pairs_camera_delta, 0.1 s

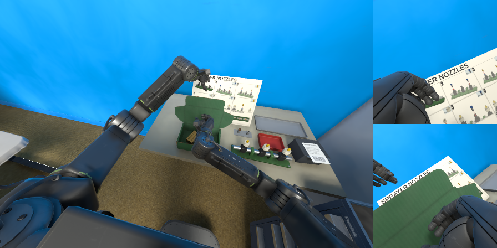R 68 -32 615, -43 -41 80, 89 -33 31, 21, tips 13 23 105, 18 56 105, 3 56 105, -11 57 103, -23 58 92. L 103 -197 624, 46 51 73, -21 86 -47, 49, tips 12 -8 104, 18 -69 105, 3 -70 105, -10 -70 102, -22 -69 93. Base. Camera 637, 0 -68 -73

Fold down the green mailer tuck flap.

R: position x=+1 y=-5 z=+3 grip=-1 thumb thumb_x=+0 thumb_y=+0 thumb_z=+0 index index_x=+0 index_y=-1 index_z=+0 little little_x=+0 little_y=+0 little_z=+0 | L: position x=+1 y=+6 z=+3 grip=-1 thumb thumb_x=+0 thumb_y=+0 thumb_z=-1 index index_x=+0 index_y=+0 index_z=+0 middle middle_x=+0 middle_y=+0 middle_z=+0 ring ring_x=+0 ring_y=-1 ring_z=+0 little little_x=-1 little_y=-2 little_z=-2 | base forward=+0 left=+0 turn_left=+0.0
